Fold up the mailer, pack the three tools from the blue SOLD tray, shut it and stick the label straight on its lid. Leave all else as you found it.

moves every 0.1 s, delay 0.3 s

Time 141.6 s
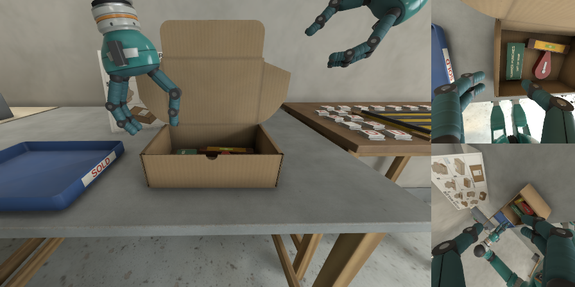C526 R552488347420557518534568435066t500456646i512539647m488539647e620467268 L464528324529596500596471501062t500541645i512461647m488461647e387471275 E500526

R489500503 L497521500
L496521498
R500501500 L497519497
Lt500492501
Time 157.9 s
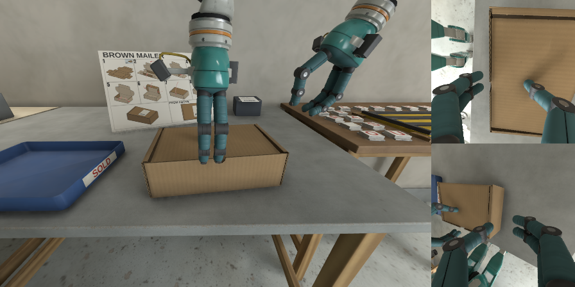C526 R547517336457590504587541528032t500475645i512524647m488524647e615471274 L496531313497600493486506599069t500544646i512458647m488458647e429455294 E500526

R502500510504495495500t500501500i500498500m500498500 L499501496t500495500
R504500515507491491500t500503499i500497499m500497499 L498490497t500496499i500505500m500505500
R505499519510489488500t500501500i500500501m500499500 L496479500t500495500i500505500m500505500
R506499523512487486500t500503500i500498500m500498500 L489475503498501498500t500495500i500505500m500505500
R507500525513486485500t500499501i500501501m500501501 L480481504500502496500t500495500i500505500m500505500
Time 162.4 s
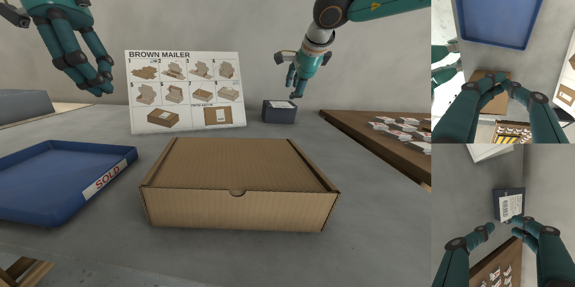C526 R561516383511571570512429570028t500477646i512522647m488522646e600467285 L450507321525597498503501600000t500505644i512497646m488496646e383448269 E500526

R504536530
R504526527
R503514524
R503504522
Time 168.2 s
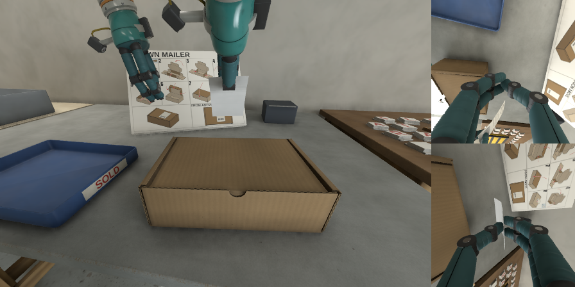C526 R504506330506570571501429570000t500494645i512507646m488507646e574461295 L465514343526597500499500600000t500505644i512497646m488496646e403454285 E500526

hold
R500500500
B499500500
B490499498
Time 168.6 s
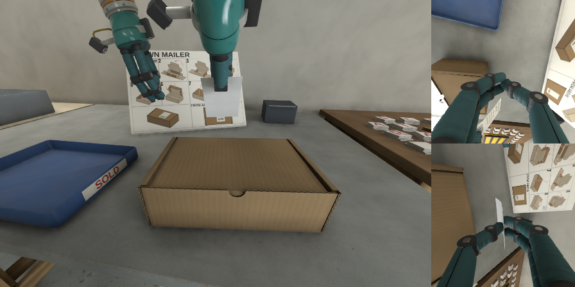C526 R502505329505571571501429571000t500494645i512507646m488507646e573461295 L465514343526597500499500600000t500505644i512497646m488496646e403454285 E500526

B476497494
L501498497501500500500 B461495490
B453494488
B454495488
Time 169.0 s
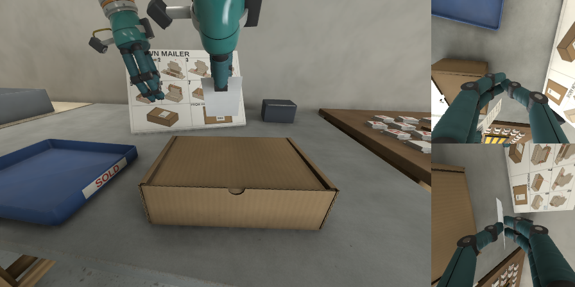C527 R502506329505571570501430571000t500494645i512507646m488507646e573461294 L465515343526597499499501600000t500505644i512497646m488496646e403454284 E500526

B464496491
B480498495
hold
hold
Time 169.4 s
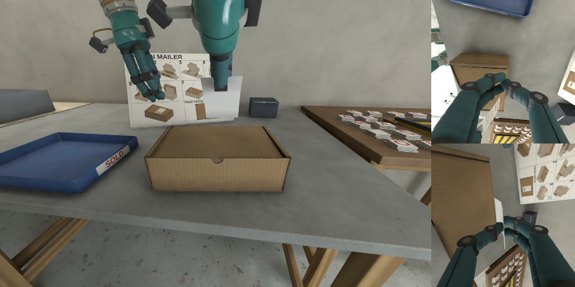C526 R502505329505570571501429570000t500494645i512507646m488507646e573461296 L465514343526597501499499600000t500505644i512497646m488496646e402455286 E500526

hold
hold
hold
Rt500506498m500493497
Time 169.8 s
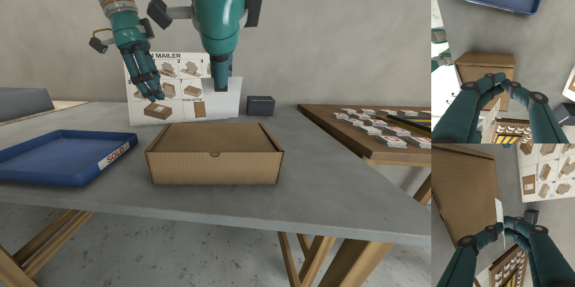C526 R502506329505571570501430571000t500494645i512507646m488507646e573461294 L465515343526597500499500600000t500505644i512497646m488496646e403454285 E500526

hold
hold
hold
R500502500 L502500499
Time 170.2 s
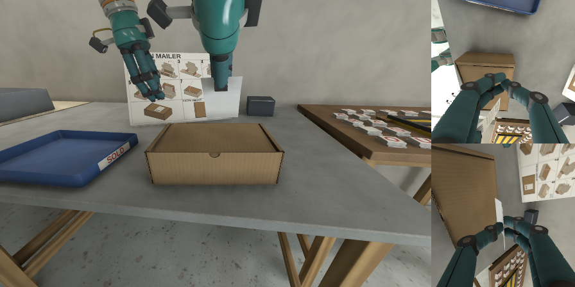C526 R502505329505571570501429571000t500493645i512507646m488507646e573461295 L465514343526597500499500600000t500505644i512497646m488496646e403454285 E500526

R500512504500498501500 L514504499500500503500
R500522507500497501500 L528508498500500506500
R501526503500497501500 L542512497500500508500
R500525495 L549513497500500510500
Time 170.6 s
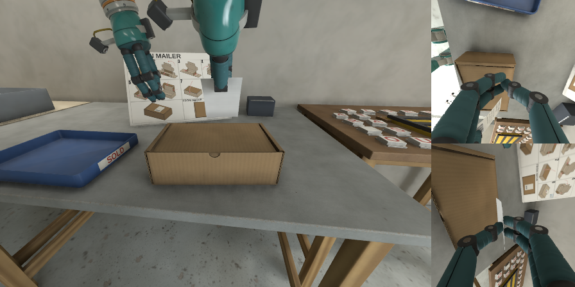C526 R502507330504571571500429571000t500493645i512507646m488507646e574462295 L467515343524597500499500600000t500505644i512497646m488496646e405454286 E500526

R500524490 L552514496500500511500
R499522488 L550515496500500511500
R500521489 L543515496500500509500
R500519490 L533515497500500507500
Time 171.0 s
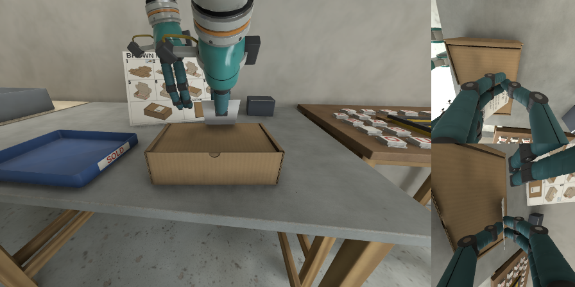C526 R502518329502571571499429571000t500493645i512507646m488507646e574468295 L486521342511599500499500600000t500505644i512497646m488496646e424455293 E500526

R500512494 L519516499
L507518499501500501500
L500517500
L500514500500500500500
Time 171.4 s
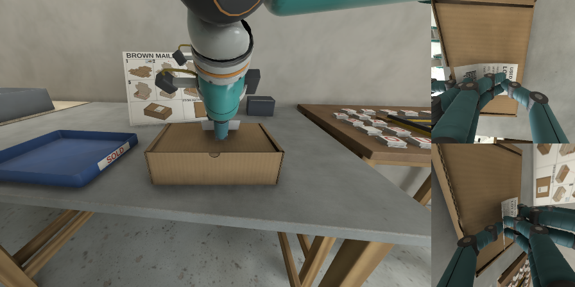C526 R502526325502571571499429571000t500493645i512507646m488507646e573473294 L500527341500600499499501600000t500505644i512497646m488496646e442458295 E500526

L500508500
L500508500t500490496i500508497m500506497
Lt500481490i500515493m500513493
Lt500477486i500519490m500516491
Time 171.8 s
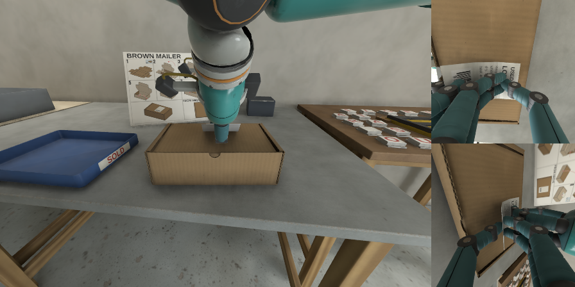C526 R502526325502571571499429571000t500493645i512507646m488507646e573473295 L500531341500600500499500600000t500505644i512497646m488496646e443460296 E500526

Lt500479487
hold
R499499502
Lt500482488
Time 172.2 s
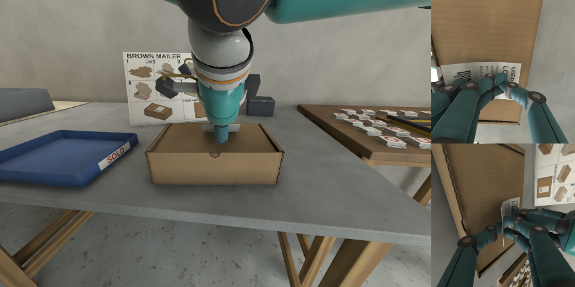C526 R502526325502571571499429571000t500493645i512507646m488506646e573473295 L501532341500600500499500600000t500500642i512499644m488497644e443460296 E500526

hold
Li500517492
L500506501
hold
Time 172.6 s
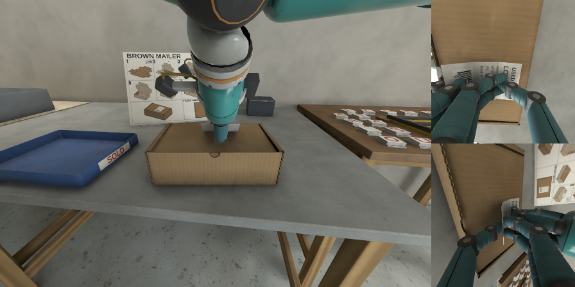C526 R502526325502571571499429571000t500493645i512507646m488506646e573473295 L501532341500600500499500600000t500500642i512499644m488498644e443460296 E500526

Rt500503499i500497499m500497499
Rt500501500i500499500m500499500 L500508501
Rt500498500i500502500m500502500
Rt500497500i500503500m500503500
Rt500496500i500504500m500504500
Rt500491500i500508500m500508500
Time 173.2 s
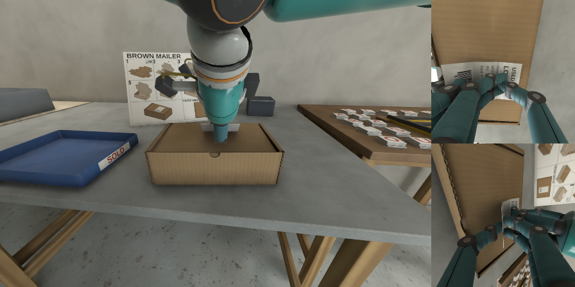C526 R502526325502571571499429571000t500493646i512507647m488507646e573473295 L501532341500600500499500600000t500500642i512499644m488498644e443460296 E500526

Rt500488499i500509500m500511500
Rt500488499i500508500m500512501
R500499500t500491499i500508501m500513502
R500498497i500509501m500513502
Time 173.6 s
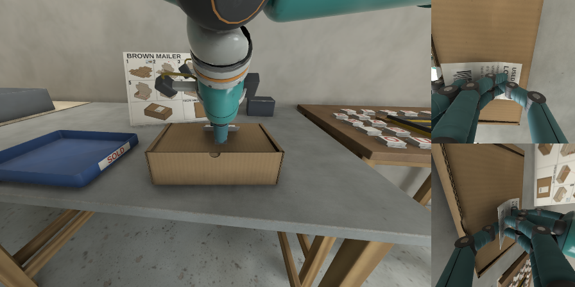C526 R502526325502571571499429571008t500486646i512511646m488510645e573473295 L501532341500600500499500600000t500500642i512499644m488498644e443460296 E500526

R500498493t500497499i500509501m500513502
R500499488t500499499i500508501
R500500484t500500499i500505501m500509502
R500500481t500501500i500500501e495492502
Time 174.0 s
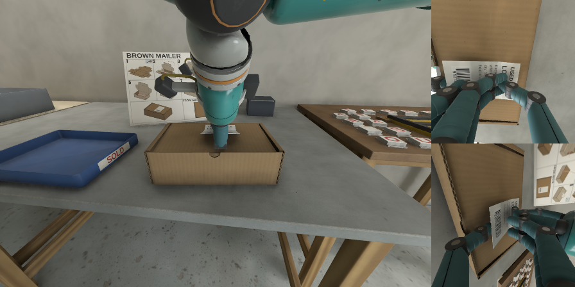C526 R502526325502570571499429570024t500477646i512517646m488517645e573473295 L501531341500600499499501600000t500500642i512499644m488498644e443460296 E500526

R500500479i500496500m500497500e493486502
R500499480t500501500m500493500e493487502 L497509502
R501499489t500502500m500493499e495492501
R501502496m500495499
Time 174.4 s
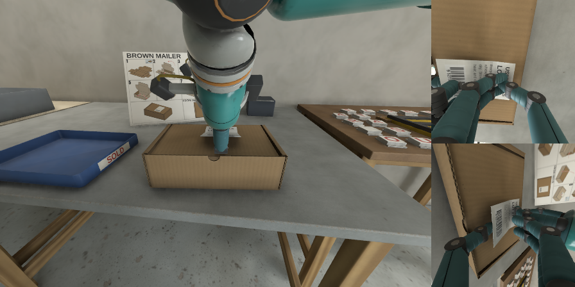C526 R502526319502570571499429570030t500478645i512523647m488527647e571471295 L501531340500600500499500600000t500500642i512499644m488498644e443460296 E500526

Rt500502500
hold
Rm500499500
hold
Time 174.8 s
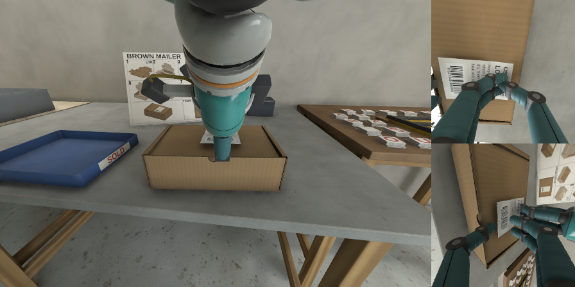C526 R502526314502571571499429571023t500479645i512519647m488520647e570469296 L501532341500600500499500600000t500500642i512499644m488498644e443460296 E500526

hold
R499501502
hold
hold
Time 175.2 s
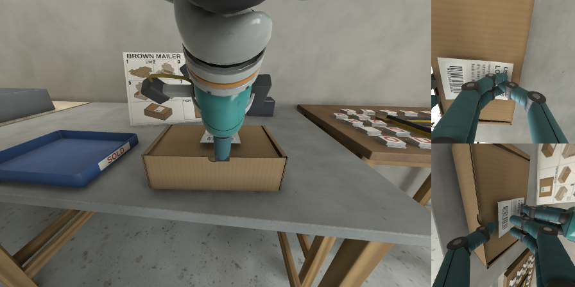C526 R502526314502571571499429571022t500480645i512519647m488519646e570469296 L501532341500600500499500600000t500500642i512499644m488498644e443460296 E500526

R500501501
hold
R502500501499501502500
R509496501495507509500
R518492501491513517500
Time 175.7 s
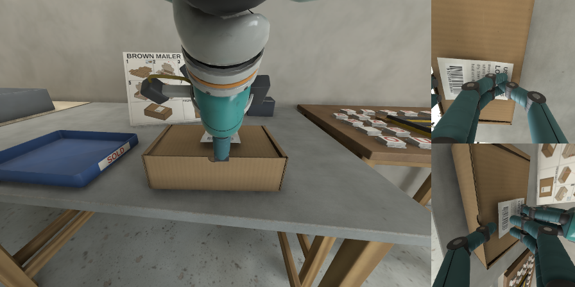C526 R502526314502571571499429571022t500480645i512519647m488518646e570469296 L501532341500600500499500600000t500500642i512499644m488498644e443460296 E500526

R526490502488518523500
R529489502486520526500
R529490502485521527500
R527492503484522526500
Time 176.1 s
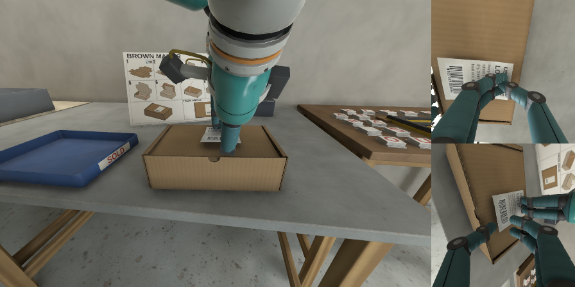C526 R509523314497578562526440576022t500480645i512519647m488518646e583470293 L501532341500600500499500600000t500500642i512499644m488498644e443460296 E500526

R525497506482522524500
R522502510480522522500
R519507513478523520500
R517510515477523518500
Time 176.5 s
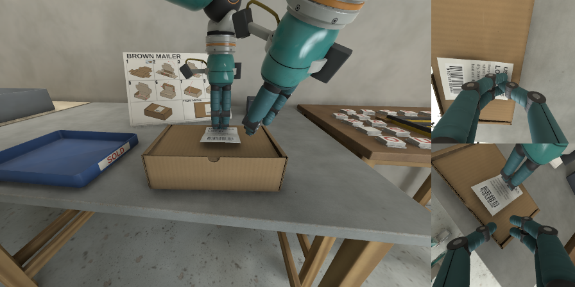C526 R520520315482587546567476571022t500480645i512519647m488518646e604472282 L501532341500600500499500600000t500500642i512499644m488498644e443460296 E500526

R516513516476522517500
R515514516475522517500
R515515516475522517500
R515515515476521517500
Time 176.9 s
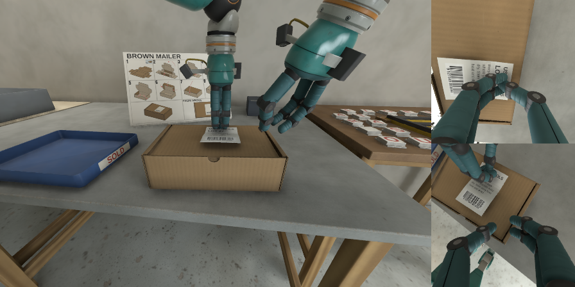C526 R527523320468592524588519545022t500480645i512519647m488518646e613475275 L501532341500600500499500600000t500500642i512499644m488498644e443460296 E500526

R512518513480517514500
R509520509485513510500
R505521504492507505500
R503520501
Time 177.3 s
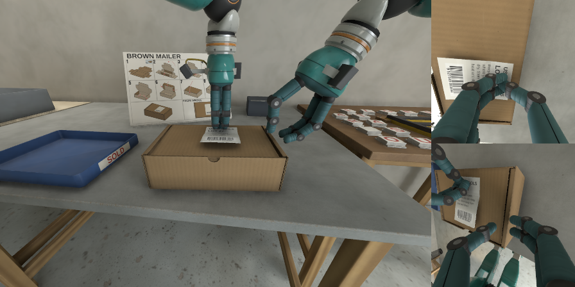C526 R533529325451587505587549506022t500480645i512519647m488518646e615482272 L501532341500600500499500600000t500500642i512499644m488498644e443460296 E500526

R502514500
hold
Rt500506499
Rt500508499
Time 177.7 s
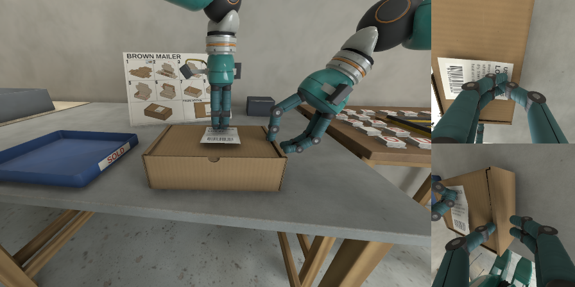C526 R535535327446584502584554497026t500476646i512519647m488518646e615486270 L501532341500600501499499600000t500500642i512499644m488498644e443461296 E500526

Rt500509499 L498508500
Rt500510499 L502506493499501500500
Rt500511499 L506505484499502500500
Rt500511498 L509504477499502500500
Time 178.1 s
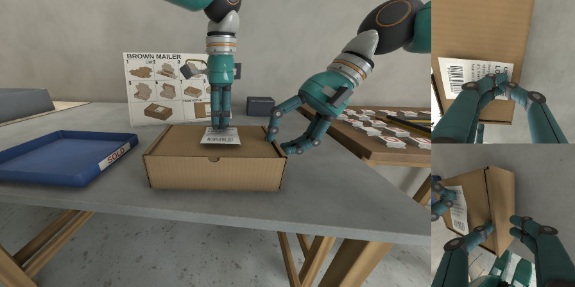C526 R535535327445584503584555497027t500475646i512519647m488518646e616486270 L501532341500600501499499600000t500500642i512500644m488498644e443461296 E500526

Rt500512498 L509503475499502500500
L506503474
Rt500513497 L502504474
Rt500513497 L499504473
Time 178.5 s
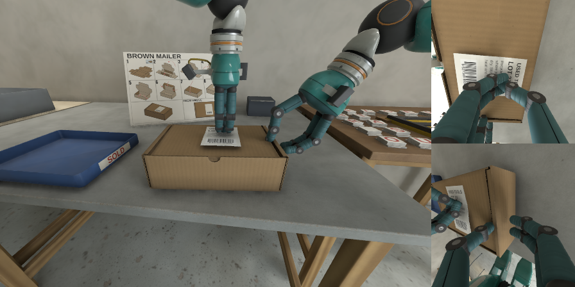C526 R535534327445583503583555497025t500476647i512519647m488518646e616486270 L504532333500600501502499600000t500500642i512501644m488498644e441459296 E500526

Rt500514496 L498503474
L495503476
Rt500514496 L490503480
Rt500515496 L482503488
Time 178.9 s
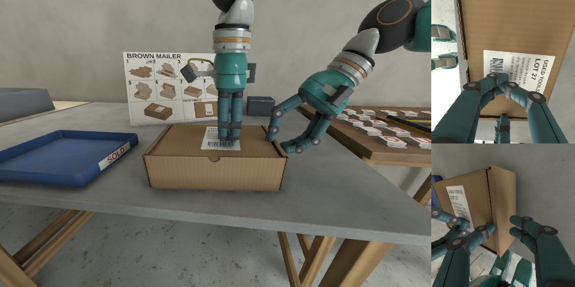C526 R534534327445583503583555497024t500477647i512519647m488518646e616486270 L505532321500600500502500600000t500500642i512501644m488498644e437457296 E500526

L477504498
Rt500515495 L481504510
Rt500515495 L487504519
Rt500515495 L494504525
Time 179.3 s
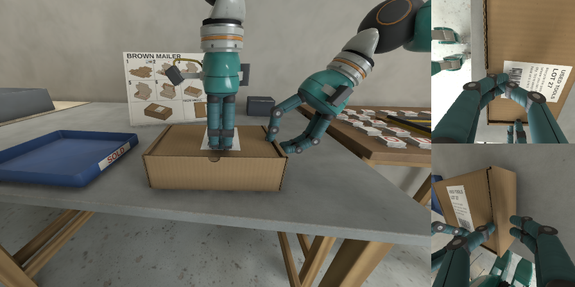C526 R534534327445583503583555497024t500478646i512519647m488518646e616486270 L499532316500600500502500600000t500500642i512501644m488498644e429456295 E500526

Rt500515495 L498505528
Rt500516495 L500505529
L499505529
L499505529
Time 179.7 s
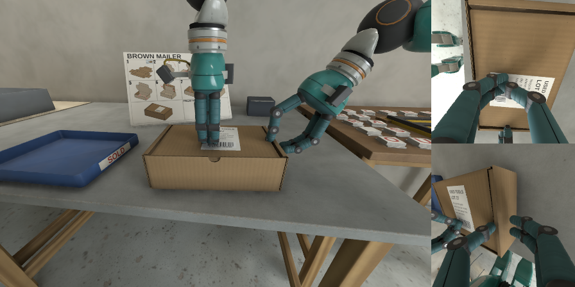C526 R534534327445583503583555497023t500479646i512519647m488518646e616486270 L496532325500600500502500600000t500500642i512501644m488498644e430457295 E500526

L501505528
Rt500516494 L509505522
Rt500517494 L517505515
L523505508
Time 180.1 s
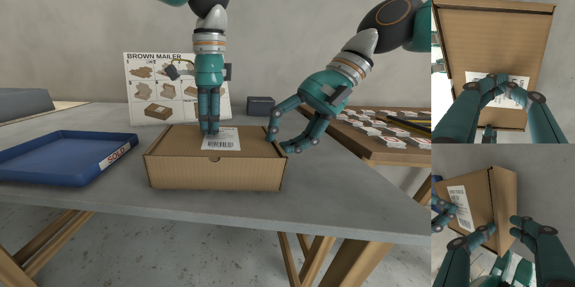C526 R534534327445583503583555497023t500479646i512519647m488518646e616486270 L496532336500600499502501600000t500500642i512501644m488498644e435459296 E500526

L523505503
L516505500
hold
hold
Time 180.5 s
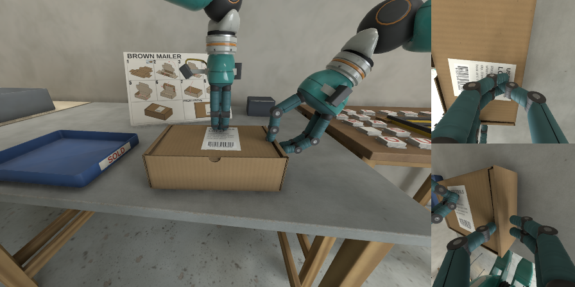C526 R534534327445583503583555498022t500480646i512519647m488518646e616486270 L503532340500600500502500600000t500500642i512501644m488498644e445461296 E500526

hold
R505505499t500507496i500508500m500509500 L500491500500501499500t500486491i500511494m500511494
R506499499t500505496i500509500 L495478498500502499500t500502498i500495499m500497499
R506490499500500496500t500503496m500508500 L477473494502506496500t500521502i500478502m500480502
R505480498t500500498 L460480488503510494500t500527503i500473502m500475502
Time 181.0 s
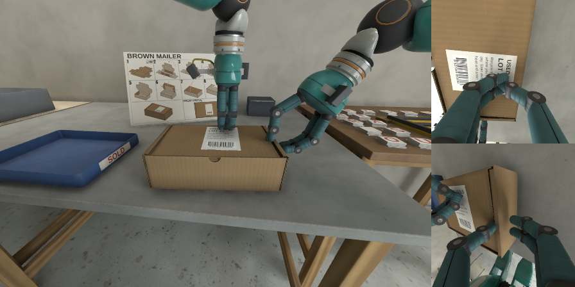C526 R534534327445583503583555497022t500480646i512519647m488519646e616486270 L505531339500600500502500600000t500500642i512501644m488498644e445460296 E500526

R507476496501501495500t500492502e506479499 L450485485504512492500
R511476495502501494500t500489503 L449488484503512492500t500514502
R515477494502501493500t500490503 L450488484503512492500
R516478494502501493500 L451489484503512492500
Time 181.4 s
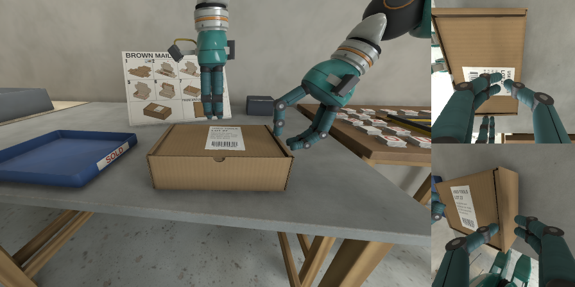C526 R536528326448585503585552497028t500483642i512528647m488527646e617480270 L493521336506600504512496599023t500520645i512480646m488480646e423454293 E500526

R515479494502501493500t500497501 L450489485503512492500t500501500
R515479494502501493500 L449489485503513493500
R514481495501501494500 L450488485504513493500
R512484496501501495500 L453489485503512493500e459496460
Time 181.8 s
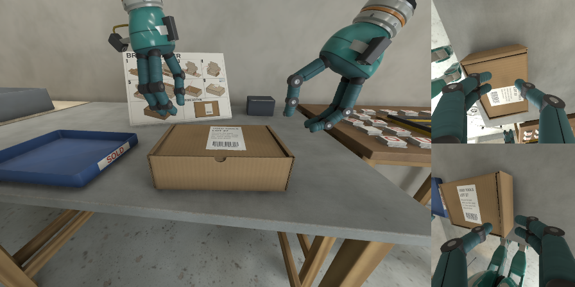C526 R543518323457590507590543497039t500472645i512528647m488528646e621471267 L472516329519598507529487595039t500529646i512472647m488472646e396452281 E500526

R508489497501500496500 L462492488502509494500e470495466
R506493498501500497500 L473494492502506496500
R503497500 L486497497501504498500
R501500500
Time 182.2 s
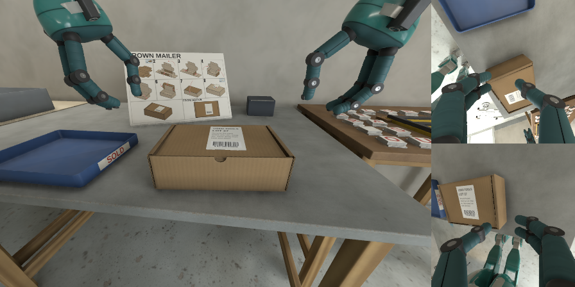C526 R548510321465593510593536496040t500471645i512528647m488528646e623466265 L452510322531595508543478587040t500529646i512472647m488472646e378451265 E500526

hold
R500501500
hold
hold
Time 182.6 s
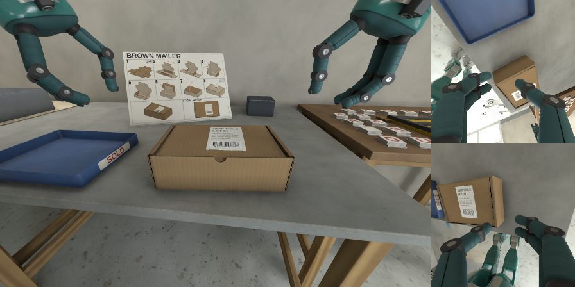C526 R549508321466594510594534497040t500471645i512528647m488528646e623465265 L447509321535593508547475585040t500529646i512472647m488472646e376450261 E500526

R500501499
L500502500
R501501499
hold
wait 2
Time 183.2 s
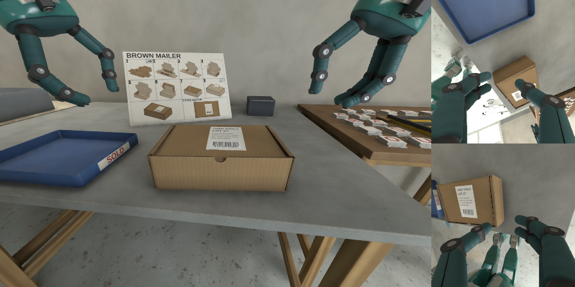C526 R549509320466594510594534497040t500471645i512528647m488528646e623465265 L447510321534594508547476585040t500529646i512472647m488472646e376451261 E500526

hold
hold
hold
hold
